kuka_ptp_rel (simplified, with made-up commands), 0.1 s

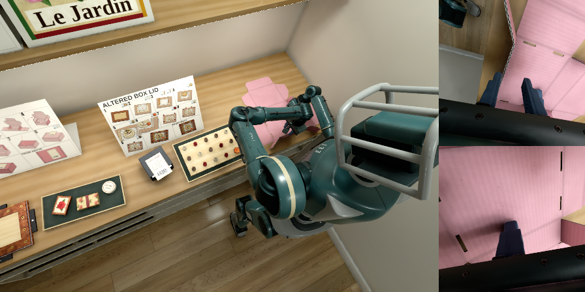R joints 25 6 -4 74 33 -100 -3, 484 -156 16, -7 43 -90, -17 88 44, 0. L joints 71 2 -98 92 64 -78 19, 366 -100 96, 10 -10 -99, 96 26 7, 35. Torso joints 473. Base. Camera -33 469 1063, 36 -18 -91, -25 -96 9

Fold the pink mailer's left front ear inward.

R: GRIP(0.4)
L: PTP_REL {A1 -0.62, A2 0.85, A3 0.58, A4 1.58, A5 -0.47, A6 -0.68, A7 4.50}
L: GRIP(29.0)
